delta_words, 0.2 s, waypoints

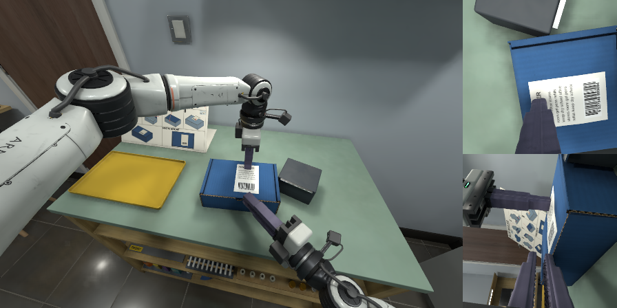R 48 406 259, -58 4 81, -1 100 -6, 12. L 57 411 399, 0 100 0, -11 0 -99, 0. Base. Head 10 42. Camera 1319, 0 67 74, 100 0 0

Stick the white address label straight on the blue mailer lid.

R left 1 down 1 near 6 tipaway 0 open 32 L down 4 away 1 tipaway 0 B500500500
